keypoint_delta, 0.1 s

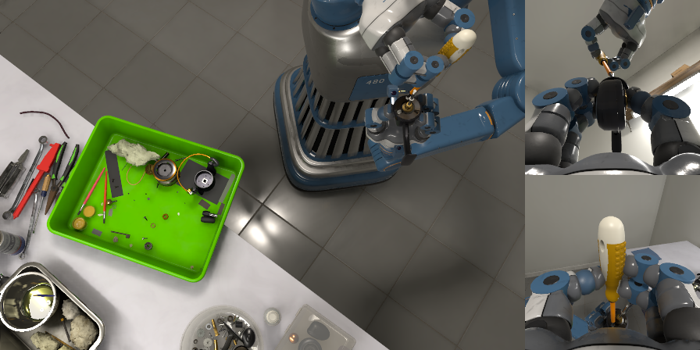R 217 432 289, 64 17 -75, -77 7 -64, 12, tips 0 -18 107, 15 17 109, -15 16 109. L 220 582 291, -18 -98 -9, -98 17 5, 22, tips 0 23 115, 15 -22 117, -16 -22 116. Camera 901, 0 95 31, 100 0 0

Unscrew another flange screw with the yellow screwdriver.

R500500500491502493509500509t500507495i501493496m499496498 L500499500515497499485503501t500484491i492513493m507514492
